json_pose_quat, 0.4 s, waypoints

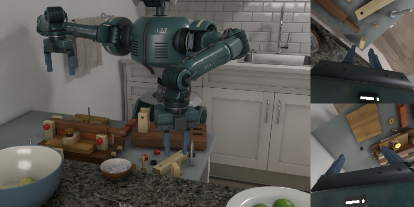R 419 -221 251, -1 0 -100, 0 100 0, 110. L 580 371 119, 0 0 -100, -69 72 0, 39. Base. Camera 1353 774 543, -81 -49 -31, -52 86 -1
{"right": {"position": [0.419, -0.221, 0.251], "rotation": [0.004, 0.000, -1.000, -0.001], "gripper": 0.110}, "left": {"position": [0.580, 0.371, 0.119], "rotation": [0.002, 0.374, -0.927, -0.001], "gripper": 0.039}, "base": [0.000, 0.000, 0.000]}

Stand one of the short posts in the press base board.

{"left": {"position": [0.580, 0.370, 0.064], "rotation": [0.001, 0.374, -0.928, -0.001]}}
